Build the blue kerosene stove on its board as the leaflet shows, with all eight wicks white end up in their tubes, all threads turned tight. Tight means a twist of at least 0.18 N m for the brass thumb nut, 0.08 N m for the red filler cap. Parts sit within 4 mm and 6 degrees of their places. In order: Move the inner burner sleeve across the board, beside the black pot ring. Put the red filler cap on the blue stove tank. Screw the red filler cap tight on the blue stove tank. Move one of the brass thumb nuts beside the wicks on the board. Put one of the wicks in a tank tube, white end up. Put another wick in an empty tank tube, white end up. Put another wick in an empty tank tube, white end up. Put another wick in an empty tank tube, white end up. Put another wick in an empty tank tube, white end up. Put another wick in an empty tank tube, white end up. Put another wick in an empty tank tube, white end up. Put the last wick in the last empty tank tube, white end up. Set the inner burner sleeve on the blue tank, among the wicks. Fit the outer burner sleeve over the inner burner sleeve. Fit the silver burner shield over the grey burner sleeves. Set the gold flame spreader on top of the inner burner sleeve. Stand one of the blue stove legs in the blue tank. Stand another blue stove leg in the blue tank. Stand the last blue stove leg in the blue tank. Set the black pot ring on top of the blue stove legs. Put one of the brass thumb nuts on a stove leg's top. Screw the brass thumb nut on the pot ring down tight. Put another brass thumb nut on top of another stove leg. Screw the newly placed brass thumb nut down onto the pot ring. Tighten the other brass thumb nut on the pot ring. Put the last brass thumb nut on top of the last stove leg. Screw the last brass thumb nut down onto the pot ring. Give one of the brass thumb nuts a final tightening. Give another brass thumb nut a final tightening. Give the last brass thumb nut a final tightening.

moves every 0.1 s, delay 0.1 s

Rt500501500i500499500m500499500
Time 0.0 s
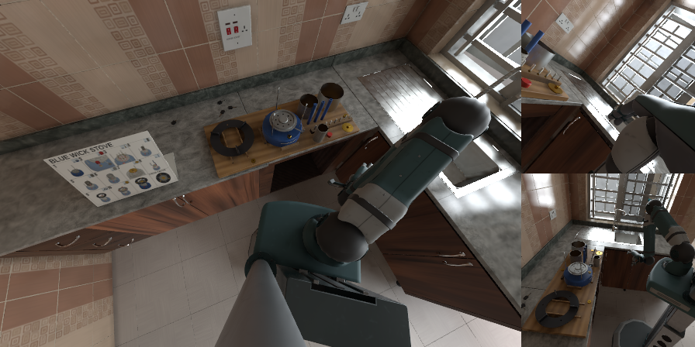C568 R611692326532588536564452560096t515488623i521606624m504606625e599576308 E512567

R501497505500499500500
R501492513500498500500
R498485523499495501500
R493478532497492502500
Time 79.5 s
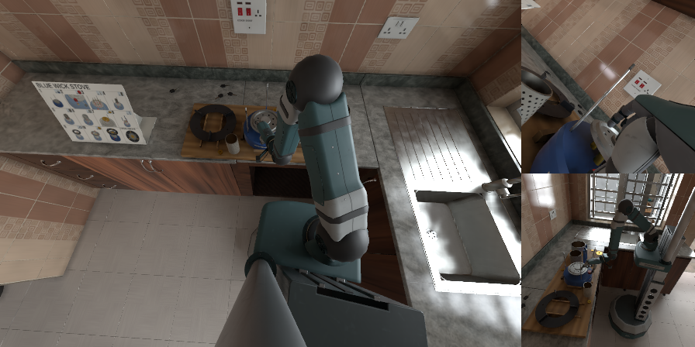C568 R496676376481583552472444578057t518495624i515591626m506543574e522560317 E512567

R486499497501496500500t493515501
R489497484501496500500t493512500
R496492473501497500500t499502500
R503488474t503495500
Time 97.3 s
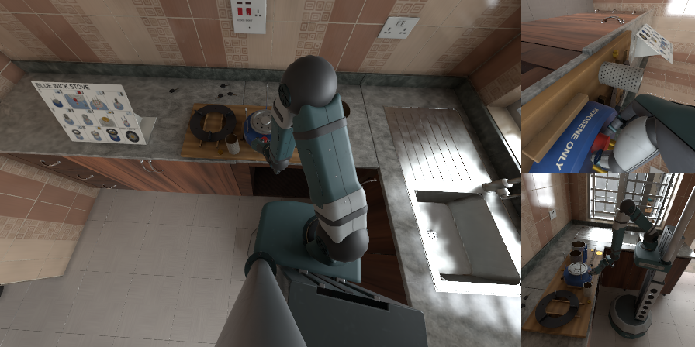C568 R502683368529560575405508530012t515528624i515566625m507543567e519558314 E512567

R500496503487509507500m500501498
R501496503488510507500
R501497503489511507500
R501497504490511508500m500501498
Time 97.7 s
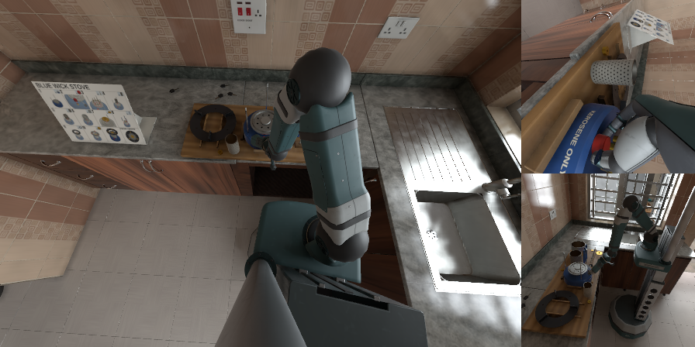C568 R502683368531575558409506541012t515528624i515566625m507544564e521553310 E512567

R502497504490512508500
R502497504491512509500
R502497504492513509500
R503497504493513509500
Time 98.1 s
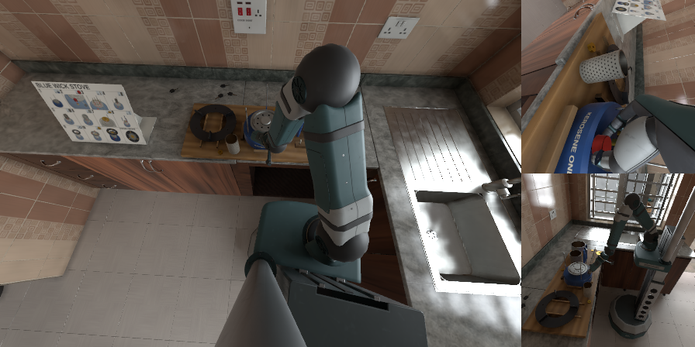C568 R502683368530586541416503555013t514528624i515565625m507545562e523551308 E512567

R503497504494512509500
R503497504495511507500
R503498504497507505500t507536485i505468485
R503498503
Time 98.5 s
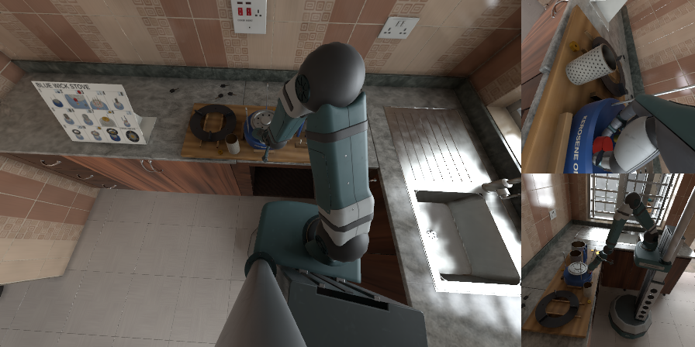C568 R502682369525593528426499568012t512528624i516564625m507545562e524550308 E512567

hold
Rt509536484
hold
Rt504519494i501483494
Rt499500500i500499500
Rt500498500i500502500
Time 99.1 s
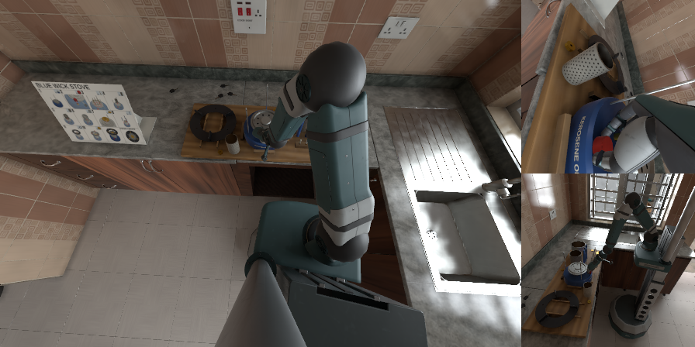C568 R502682369524593526428499569013t512527624i517565625m507545562e524550308 E512567

R502499502t500497500i500504500
Rt501492499i500508500m500499503
Rt501493500i498509500m500499506
Rt502495500i498505500
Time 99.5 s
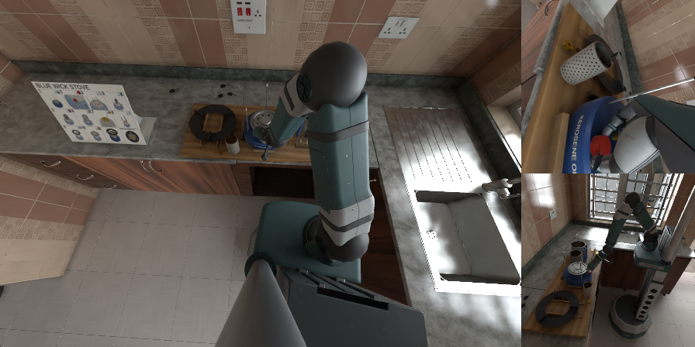C568 R502682369524593527428498570024t513520624i517573625m507544565e524550307 E512567

Rt502500500i498501500m500500506
Rm500500506
Rt501502500m500500505
hold
